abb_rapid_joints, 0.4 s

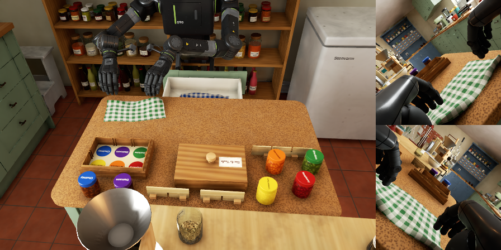R joints 64 43 -40 92 42 -55 23, 686 -250 907, 40 9 -91, 89 19 41, 39, tips 15 20 124, 21 74 125, 4 74 125, -13 76 122, -28 77 109. L joints 79 5 -64 75 21 -61 47, 684 -91 905, 39 -14 -91, -86 31 -42, 40, tips 15 -19 124, 21 -74 125, 4 -75 125, -12 -75 122, -28 -77 109. Torso joints 191. Base. Camera 1664 186 1590, -75 -10 -66, -11 99 -3
T_ROB_R: MoveAbsJ [64.0,42.5,-40.0,91.5,41.8,-55.2,22.6], vmax, fine, tool0;
T_ROB_R: g_MoveTo 39.2;
T_ROB_R: Set_thumb [15.0,19.7,123.9];
T_ROB_R: Set_index [21.0,73.9,125.1];
T_ROB_R: Set_middle [3.8,74.0,125.2];
T_ROB_R: Set_ring [-12.7,75.5,122.1];
T_ROB_R: Set_little [-27.8,77.1,109.5];
T_ROB_L: MoveAbsJ [79.1,4.5,-63.5,74.5,21.1,-60.7,46.7], vmax, fine, tool0;
T_ROB_L: g_MoveTo 40.1;
T_ROB_L: Set_thumb [15.0,-19.4,124.2];
T_ROB_L: Set_index [21.1,-74.4,125.2];
T_ROB_L: Set_middle [3.9,-74.7,125.0];
T_ROB_L: Set_ring [-12.4,-74.7,121.6];
T_ROB_L: Set_little [-28.0,-76.9,109.3];
Set_torso [190.7];
Set_base [0.0,0.0,0.0];

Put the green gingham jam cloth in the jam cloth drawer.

T_ROB_R: MoveAbsJ [68.5,38.8,-41.7,84.9,42.7,-59.6,21.1], vmax, fine, tool0;
T_ROB_R: g_MoveTo 39.1;
T_ROB_R: Set_thumb [15.2,19.7,123.9];
T_ROB_R: Set_index [21.1,73.3,125.1];
T_ROB_R: Set_ring [-12.7,75.4,122.1];
T_ROB_R: Set_little [-27.7,77.4,109.5];
T_ROB_L: MoveAbsJ [79.1,4.1,-63.3,72.2,20.9,-58.8,46.3], vmax, fine, tool0;
T_ROB_L: g_MoveTo 39.2;
T_ROB_L: Set_thumb [15.2,-19.7,124.3];
T_ROB_L: Set_index [21.0,-74.1,125.2];
T_ROB_L: Set_middle [3.9,-74.2,124.6];
T_ROB_L: Set_ring [-12.4,-75.0,121.6];
T_ROB_L: Set_little [-27.9,-76.6,109.3];
Set_base [0.0,-0.1,0.0];
